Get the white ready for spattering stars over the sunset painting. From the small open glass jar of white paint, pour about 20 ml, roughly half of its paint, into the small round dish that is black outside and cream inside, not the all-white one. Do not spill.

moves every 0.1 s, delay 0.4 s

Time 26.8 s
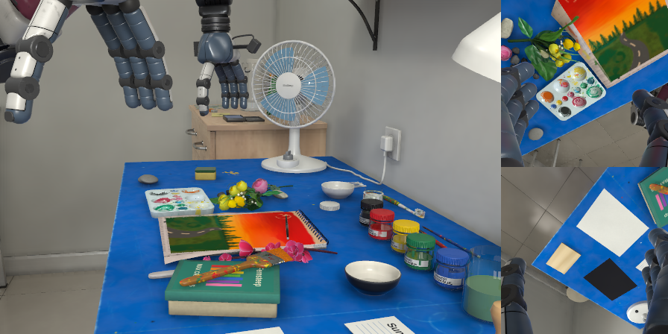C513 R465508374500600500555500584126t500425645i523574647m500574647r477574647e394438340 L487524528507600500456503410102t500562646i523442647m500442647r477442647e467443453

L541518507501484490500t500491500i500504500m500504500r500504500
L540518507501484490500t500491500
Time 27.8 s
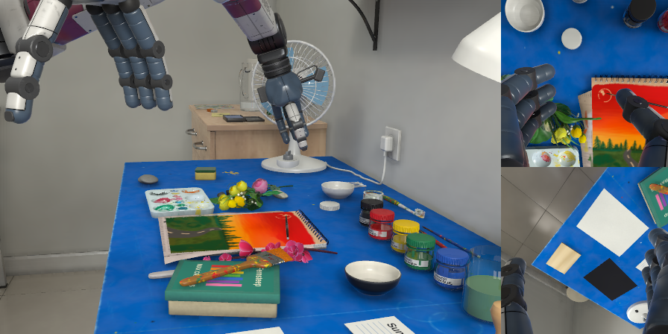C513 R465508374500600500555500584126t500425645i523574647m500574647r477574647e394438340 L530543536533594513514509401066t500544645i523460647m500460647r477460647e479461459

L541518507501484491500
L539517506501485491500
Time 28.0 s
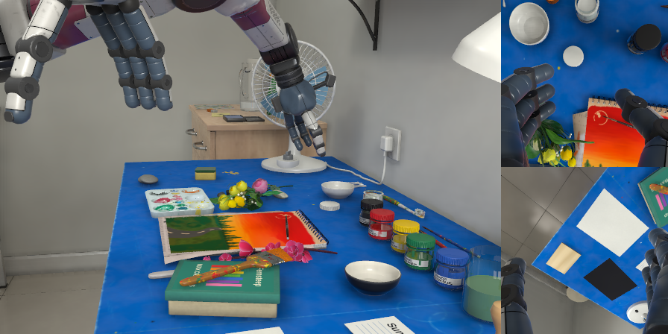C513 R465508374500600500555500584126t500425645i523574647m500574647r477574647e394439340 L538546537537591517526508404066t500543645i523459647m500459647r477459647e481467460

L534515505501487492500
L526511504501490493500
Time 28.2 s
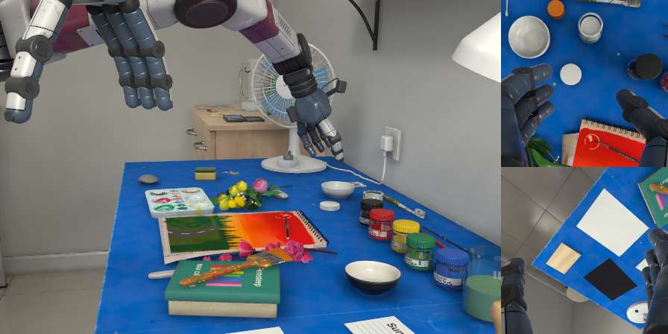C513 R465508374500600500555500584126t500425645i523574647m500574647r477574647e394438340 L547550539541589522536506407068t500544645i523458646m500458646r477458646e483473461

L519508503501493495500
L513505502500496497500
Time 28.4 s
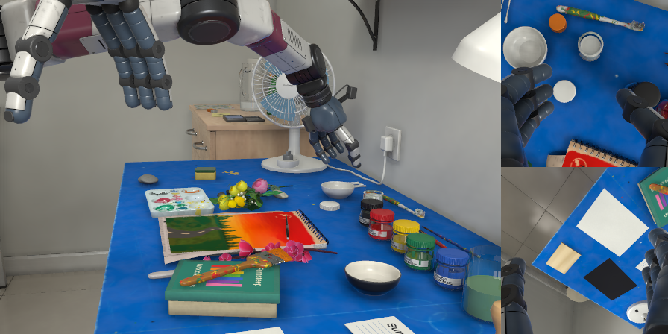C513 R465508374500600500555500584126t500425645i523574647m500574647r477574647e394438340 L556554540543586527547504412068t500544645i523458646m500458646r477458646e484479463

L506502501500498498500
hold
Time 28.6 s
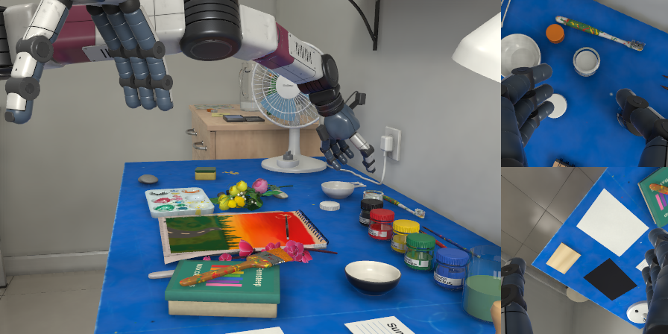C513 R465508374500600500555500584126t500425645i523574647m500574647r477574647e394438340 L562557541545584531555502417068t500544645i523458646m500458646r477458646e485486465

hold
hold
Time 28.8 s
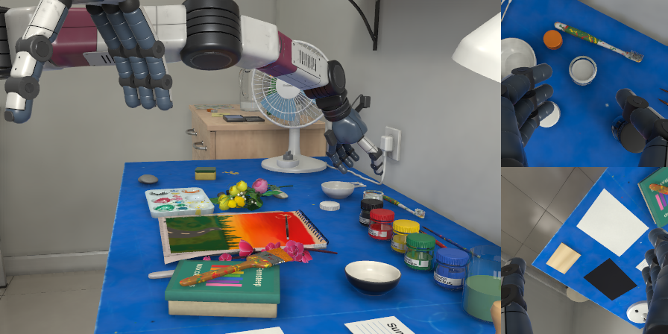C513 R465508374500600500555500584126t500425645i523574647m500574647r477574647e394438340 L566558542545582534559501419068t500544645i523458646m500458646r477458646e485490467

L503505504
L506510508t500495500i500503500m500503500r500503500
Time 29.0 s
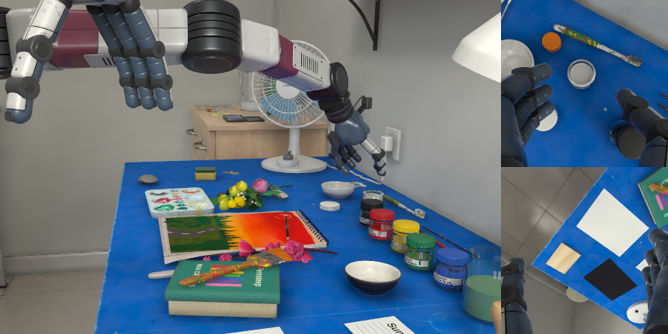C513 R465508374500600500555500584126t500425645i523574647m500574647r477574647e394438340 L567559542546582534560500420068t500544645i523458646m500458646r477458646e485491468

L507518510t500497500
L508524509t500494500i500503500m500503500r500503500
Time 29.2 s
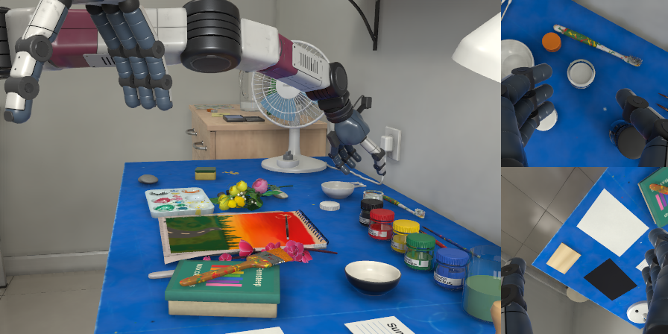C513 R465508374500600500555500584126t500425645i523574647m500574647r477574647e394438340 L567559542546582534560500420068t500544645i523458646m500458646r477458646e485491467

L509526508t500499500i500501500m500501500r500501500
L508526507
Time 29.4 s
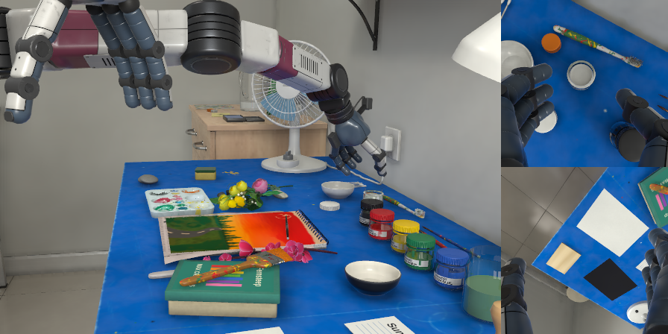C513 R465508374500600500555500584126t500425645i523574647m500574647r477574647e394438340 L567560543546582534560500420068t500544645i523458646m500458646r477458646e485492468

L507523506
L505518504
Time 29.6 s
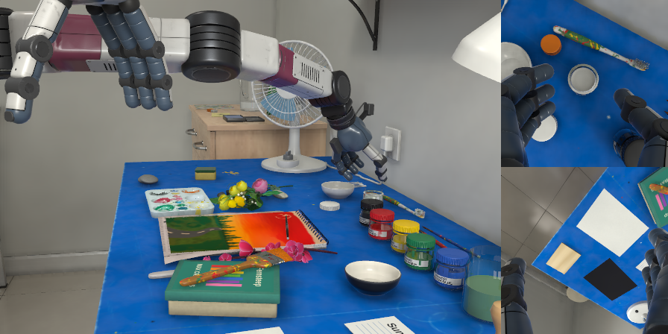C513 R465508374500600500555500584126t500425645i523574647m500574647r477574647e394438340 L569563544546582534560500420064t500542645i523460646m500460646r477460646e485495472

L504512503
L502508502
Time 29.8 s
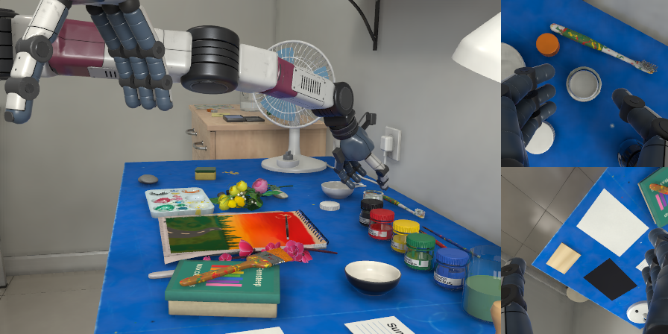C513 R465508374500600500555500584126t500425645i523574647m500574647r477574647e394438340 L571569546546582534560500420062t500540645i523461646m500461646r477461646e485501477

L501505501
hold
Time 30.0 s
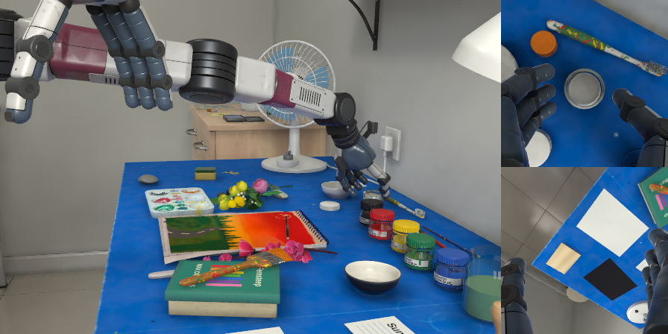C513 R465508374500600500555500584126t500425645i523574647m500574647r477574647e394438340 L572574548546582534560500420062t500540645i523461646m500461646r477461646e483506481

hold
hold
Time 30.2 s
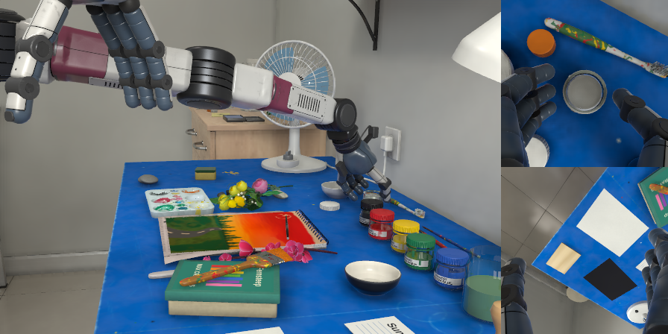C513 R465508374500600500555500584126t500425645i523574647m500574647r477574647e394438340 L573576548546582534560500420062t500540645i523461646m500461646r477461646e482508485

Lt500495500i500505500m500505500r500505500
hold
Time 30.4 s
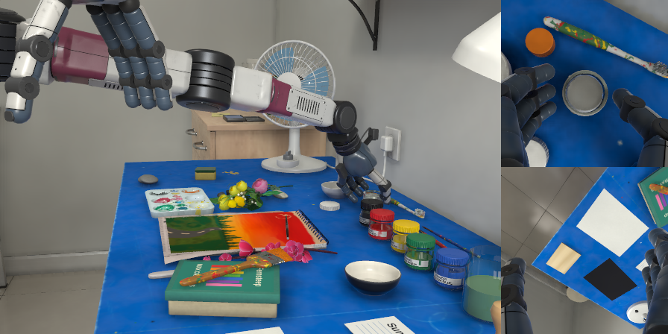C513 R465508374500600500555500584126t500425645i523574647m500574647r477574647e394438340 L573577548546582534560500420062t500540645i523461646m500461646r477461646e482510486

Lt500495500i500505500m500505500r500505500
Lt500495500i500505500m500505500r500505500
Lt500495500i500505500m500505500r500505500
Lt500495500i500505500m500505500r500505500
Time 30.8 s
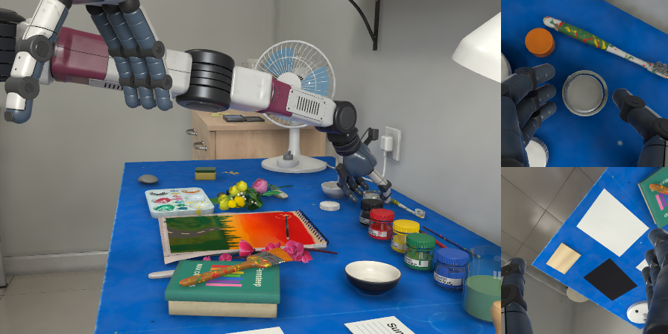C513 R465508374500600500555500584126t500425645i523574647m500574647r477574647e394438340 L573577548546582534560500420061t500540645i523462646m500462646r477462646e482510486

Lt500495500i500505500m500505500r500505500
Lt500495500i500505500m500505500r500505500
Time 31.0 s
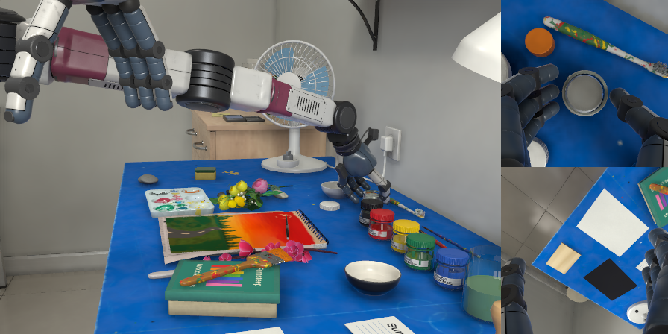C513 R465508374500600500555500584126t500425645i523574647m500574647r477574647e394438340 L573577548546582534560500420054t500537645i523465647m500465647r477465647e482510486

Lt500495500i500505500m500505500r500505500
Lt500495500i500505500m500505500r500505500
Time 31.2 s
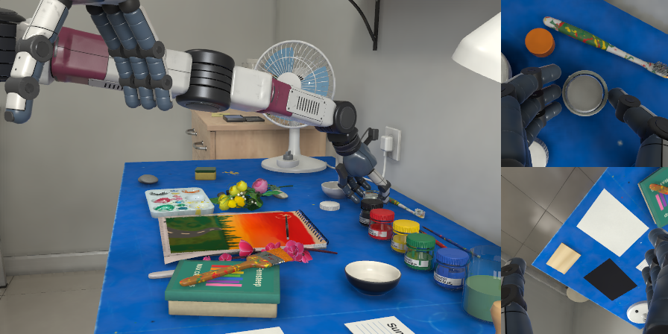C513 R465508374500600500555500584126t500425645i523574647m500574647r477574647e394438340 L573577548546582534560500420049t500534645i523468647m500468647r477468647e482510486

Lt500500499i500505500m500500499r500505500
Li500505500r500505500
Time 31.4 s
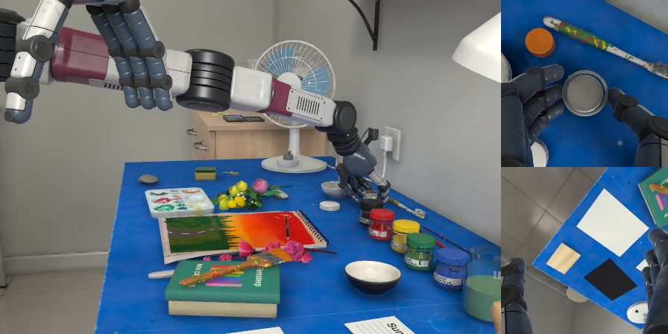C513 R465508374500600500555500584126t500425645i523574647m500574647r477574647e394438340 L573577548546582534560500420044t500532645i523470647m500470647r477470647e482510486

Li500505500r500505500
Li500505500r500505500
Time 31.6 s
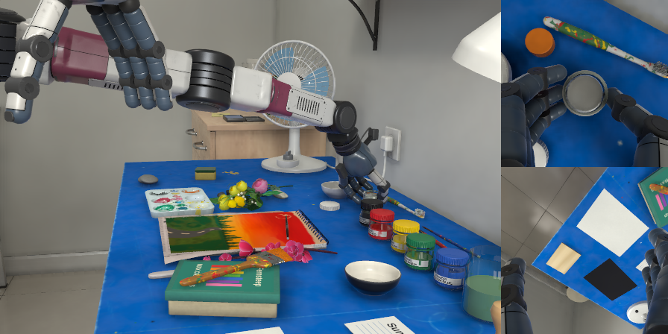C513 R465508374500600500555500584126t500425645i523574647m500574647r477574647e394438340 L573577548546582534560500420039t500529645i523473647m500472647r477473647e482510486

Li500505500m500499501r500499500
Lt500501500i500505500r500499500
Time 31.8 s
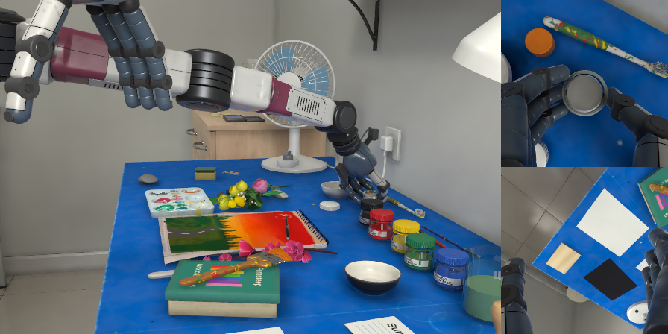C513 R465508374500600500555500584126t500425645i523574647m500574647r477574647e394438340 L573577548546582534560500420039t500529645i523476647m500473647r477476647e482510486

Lt500497499i500501499m500501500r500503499
Lt500492498i500502498m500504499r500506498
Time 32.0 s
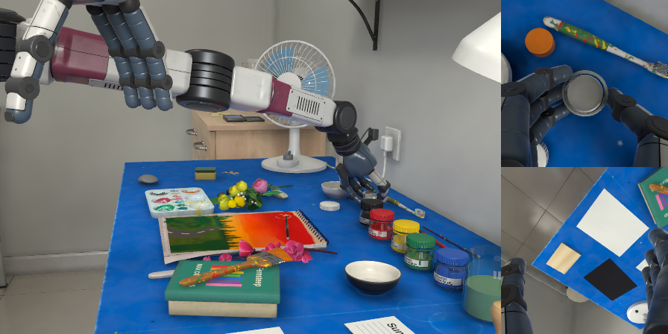C513 R465508374500600500555500584126t500425645i523574647m500574647r477574647e394438340 L573577548546582534560500420040t500530645i523479647m500472646r477478647e482510486

Li500502499
Lt500492499i500504499r500505499
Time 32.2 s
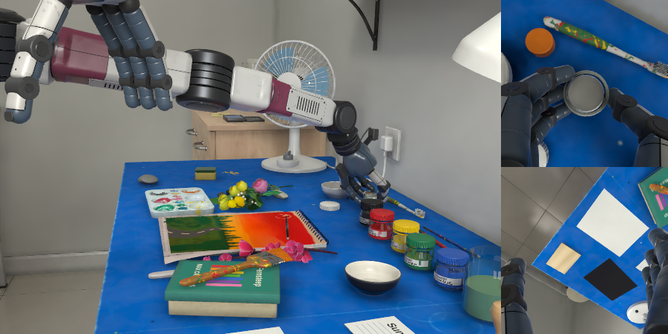C513 R465508374500600500555500584126t500425645i523574647m500574647r477574647e394438340 L573577548546582534560500420041t500531645i523481647m500472646r477479647e482510486

Lt500492499
Li500505499m500503500r500505499
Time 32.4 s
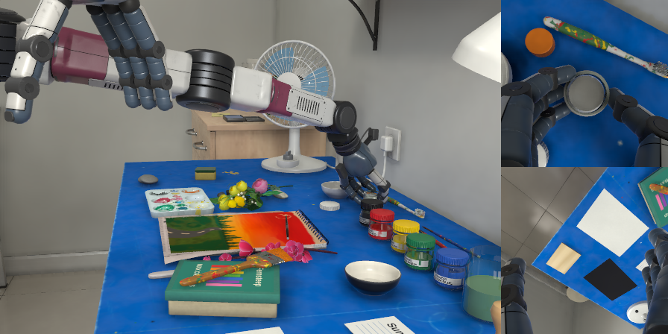C513 R465508374500600500555500584126t500425645i523574647m500574647r477574647e394438340 L573577548546582534560500420042t500531645i523482647m500471647r477479647e482510486

Lt500491498m500504499r500506498
hold
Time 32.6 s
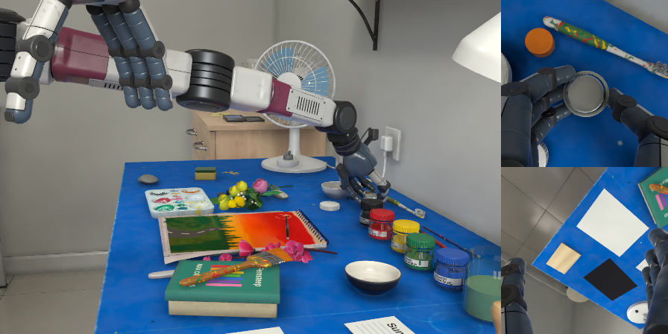C513 R465508374500600500555500584126t500425645i523574647m500574647r477574647e394438340 L573577548546582534560500420039t500529644i523482646m500473646r477480646e482510486

hold
L500493500
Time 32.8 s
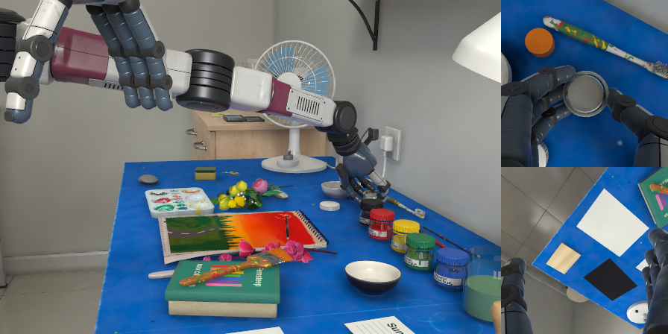C513 R465508374500600500555500584126t500425645i523574647m500574647r477574647e394438340 L573577548546582534560500420038t500529644i523482646m500473646r477480647e482510486

L500485500500501500500
L500475498500502500500e506484487
L499468495500504500500
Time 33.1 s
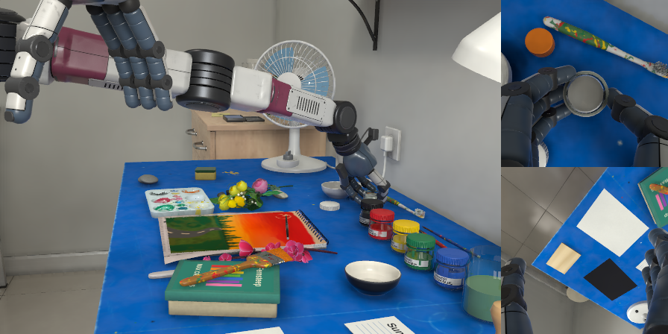C513 R465508374500600500555500584126t500425645i523574647m500574647r477574647e394438340 L573577548546582534560500420038t500529645i523482647m500474646r477480646e482510486

L497464487500509501500t500489497i500505498m500505499r500507498
L495465479501515501500t500488497
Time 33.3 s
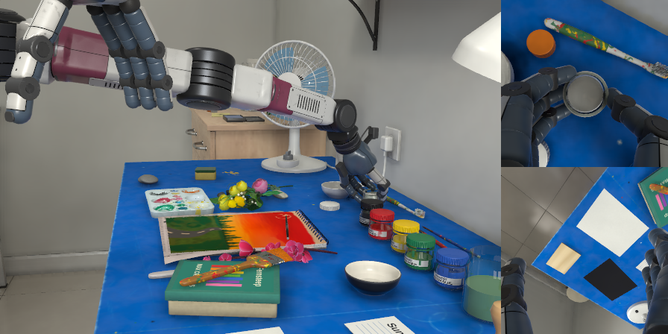C513 R465508374500600500555500584126t500425645i523574647m500574647r477574647e394439340 L573576548546582534559500420038t500529645i523483646m500474646r477480646e482509486

L493472474501518501500t500487497i500506498m500506499r500508498
L492481472500518501500
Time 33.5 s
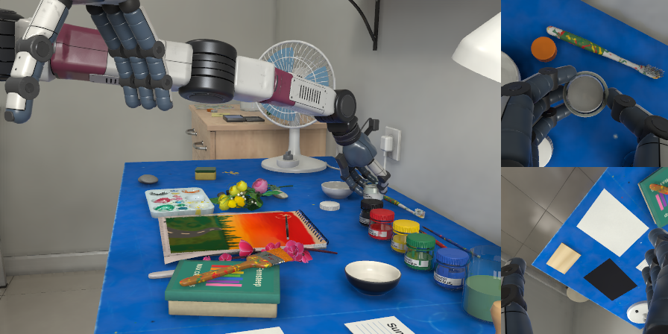C513 R465508374500600500555500584126t500425645i523574647m500574647r477574647e394438340 L573570548547582533558500418038t500529645i523483646m500474646r477480646e483506483

L492489471500518501500e499474482
L492492470500519501500
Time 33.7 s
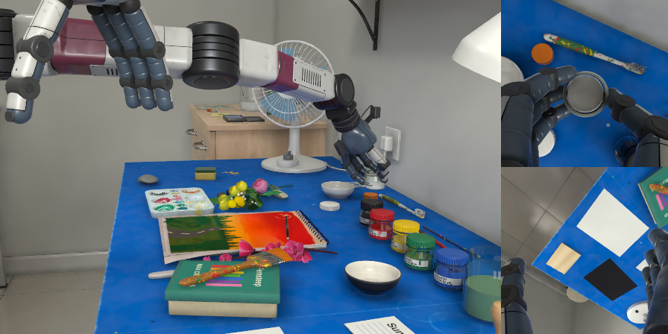C513 R465508374500600500555500584126t500425645i523574647m500574647r477574647e394439340 L572562545549582529551500414037t500529644i523483646m500474646r477480646e484499479

L492493469500519501500
L492494468500519501500
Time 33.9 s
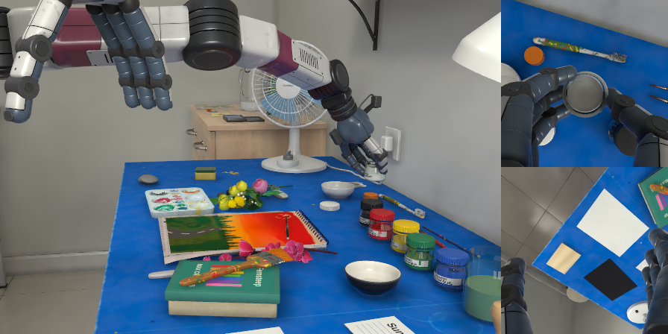C513 R465508374500600500555500584126t500425645i523574647m500574647r477574647e394439340 L571557539552582523539501408037t500528644i523483646m500474646r477480646e485490473

L492496469501519501500
L492498468501519502500e497488489
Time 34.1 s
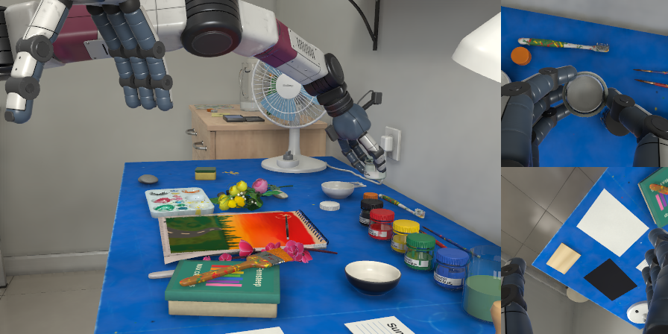C513 R465508374500600500555500584126t500425645i523574647m500574647r477574647e394439340 L569555533555582516527501404037t500528645i523483646m500474646r477480647e485484469

L492498468500519502500e498492489
L492498466500519502500
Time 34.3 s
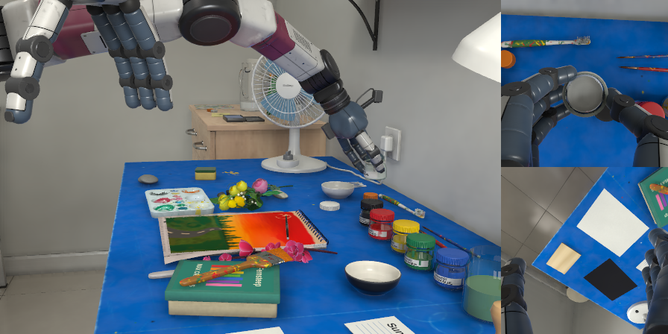C513 R465508374500600500555500584126t500425645i523574647m500574647r477574647e394439340 L567554526556582509513501401037t500528645i523483646m500474646r477480647e484479467

L492499466500519501500
L492499465500519501500
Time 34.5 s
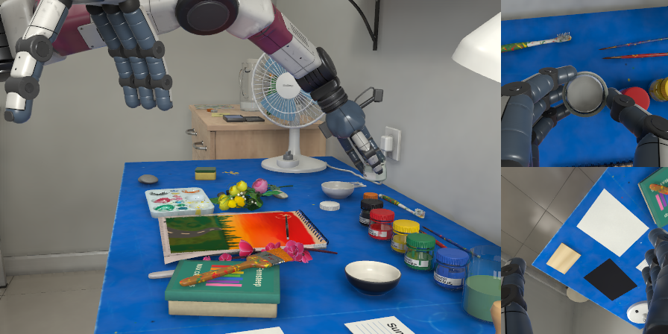C513 R465508374500600500555500584126t500425645i523574647m500574647r477574647e394439340 L566553519556583502500502400037t500528645i523483646m500474646r477480647e483475465

L492500466500519502500
L492501465501519502500
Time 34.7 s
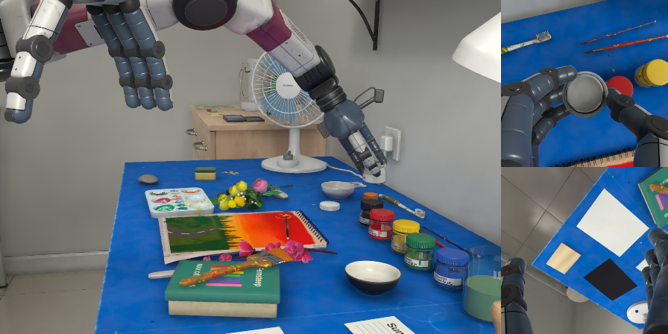C513 R465508374500600500555500584126t500425645i523574647m500574647r477574647e394438340 L564553512555583494486502401037t500528645i523483646m500474646r477480647e483473462

L491502464501518502500e498497486
L491501464501518502500e498499485
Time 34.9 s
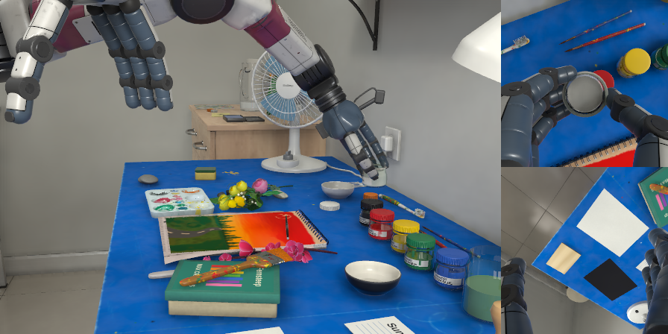C513 R465508374500600500555500584126t500425645i523574647m500574647r477574647e394439340 L562553505553584487472503404037t500528645i523483646m500474646r477480647e482471460

L491502463501519502500e498500485
L491502462501519502500
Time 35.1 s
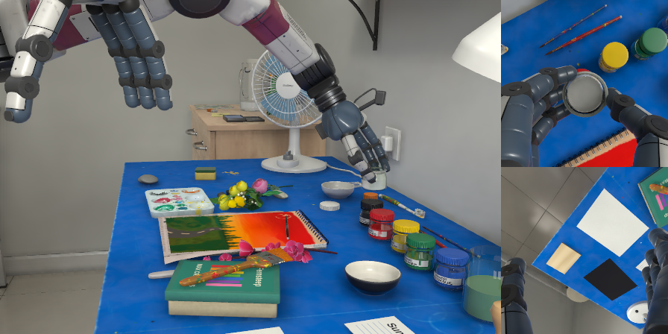C513 R465508374500600500555500584126t500425645i523574647m500574647r477574647e394439340 L560553497550584480459503409037t500528645i523483646m500474646r477480647e481469458

L491504461502519502500
L492504459503518502500
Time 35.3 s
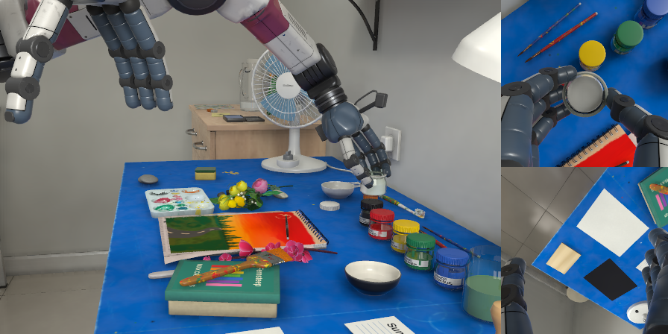C513 R465508374500600500555500584126t500425645i523574647m500574647r477574647e394439340 L558553489546585475448503415037t500528645i523483646m500474646r477480647e481468455

L491505458504518503500
L491506458505518504500e495507474
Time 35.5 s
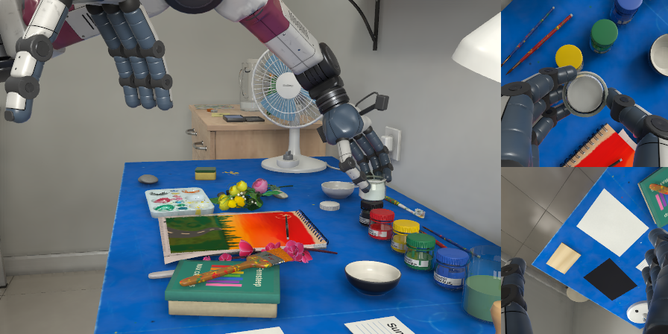C513 R465508374500600500555500584126t500425645i523574647m500574647r477574647e394438340 L556554482541586470436503423037t500528645i523483646m500474646r477480647e480467452

L491509458508516504500
L491512460510514504500
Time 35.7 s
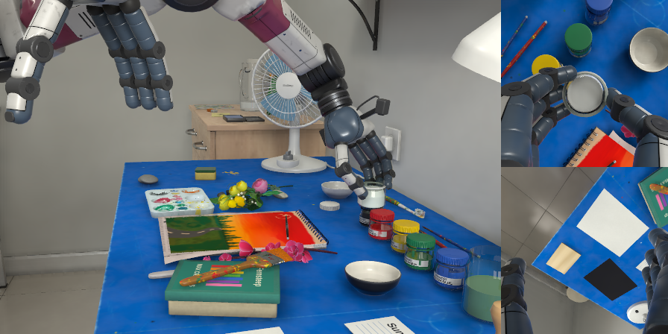C513 R465508374500600500555500584126t500425645i523574647m500574647r477574647e394439340 L554554473536587466427504432037t500528645i523483646m500474646r477480647e479467448

L493513468513511504500
L495514476515507504500
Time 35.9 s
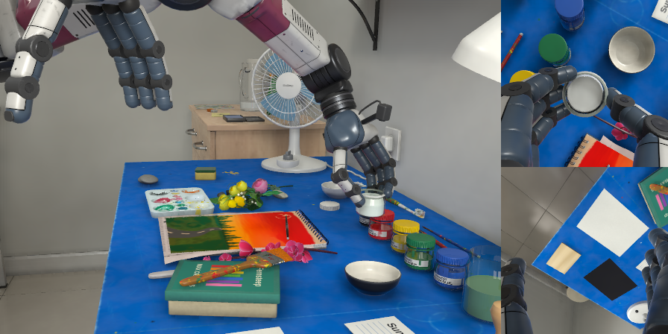C513 R465508374500600500555500584126t500425645i523574647m500574647r477574647e394439340 L552556464530589465418504442037t500528645i523483646m500474646r477480647e478467444

L497513485514503503500
L499511492512501502500
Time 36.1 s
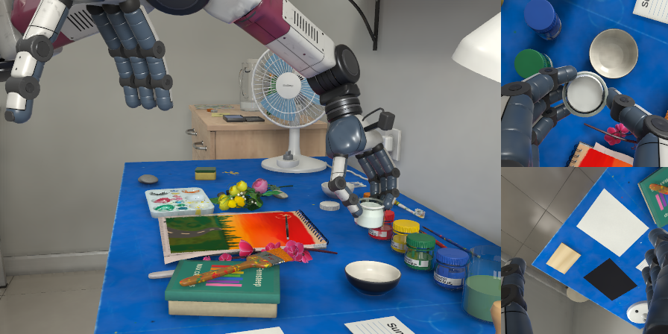C513 R465508374500600500555500584126t500425645i523574647m500574647r477574647e394438340 L550558456523592468412505452037t500528645i523483646m500474646r477480647e477469437

L500507497508500501500
L500504499506500501500
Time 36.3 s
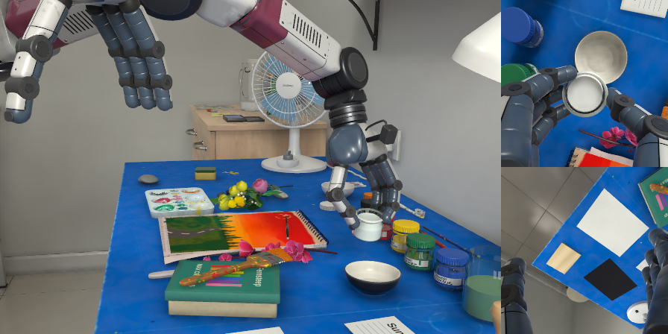C513 R465508374500600500555500584126t500425645i523574647m500574647r477574647e394438340 L549560451519594473409507458037t500528645i523483646m500474646r477480647e475471431

hold
hold
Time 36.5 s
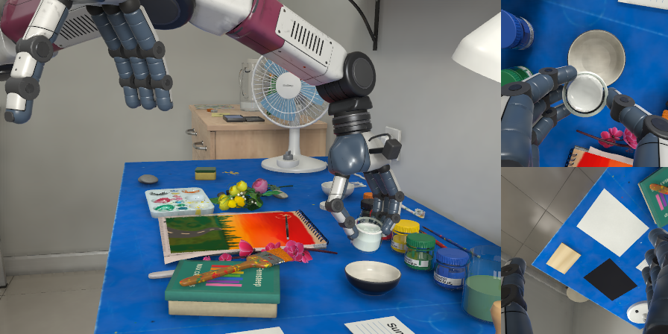C513 R465508374500600500555500584126t500425645i523574647m500574647r477574647e394438340 L548564447516598485408509462037t500528645i523483646m500474646r477480647e473475425

hold
hold
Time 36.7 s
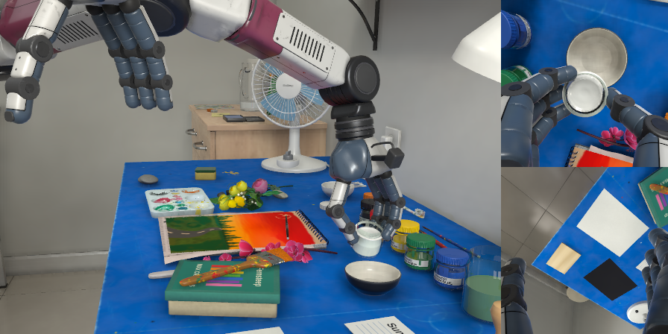C513 R465508374500600500555500584126t500425645i523574647m500574647r477574647e394438340 L548565447516598490408511462037t500528645i523483646m500474646r477480647e472477422

hold
L500500500
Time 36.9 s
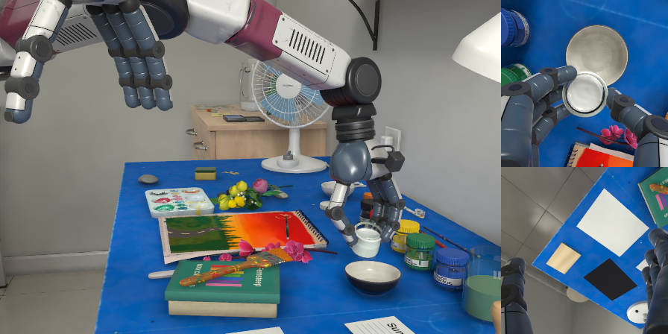C513 R465508374500600500555500584126t500425645i523574647m500574647r477574647e394438340 L548565447515599492408511463037t500528645i523483646m500474646r477480647e472478421

hold
hold
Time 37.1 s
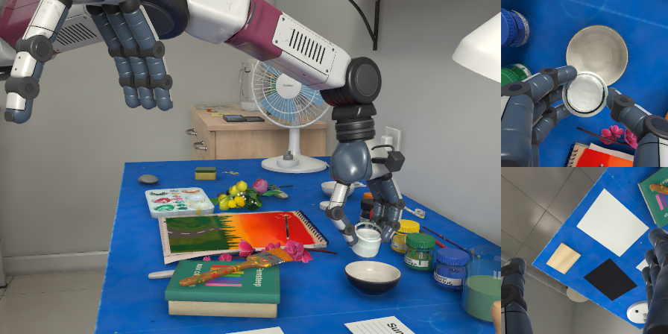C513 R465508374500600500555500584126t500425645i523574647m500574647r477574647e394438340 L548565447515599492408511463037t500528645i523483646m500474646r477480647e472478421

hold
hold
